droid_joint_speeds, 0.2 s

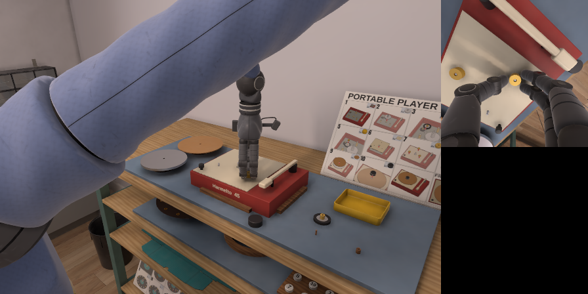R joints 129 33 -128 115 -63 23 -46, 700 -183 88, -1 1 -100, -84 -54 0, 23, tips 0 -24 176, 15 22 178, -15 22 178. Torso joints 565. Base. Camera 29 -657 506, 69 61 -39, 65 -76 -3

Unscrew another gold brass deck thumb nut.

[-0.10, 0.08, 0.14, -0.01, -0.12, -0.06, 1.78, 0.85, 0.000, 0.000, 0.000, 0.000, 0.000, 0.000, 0.000, 0.000, 0.000, 0.007, 0.000, 0.000, 0.00]
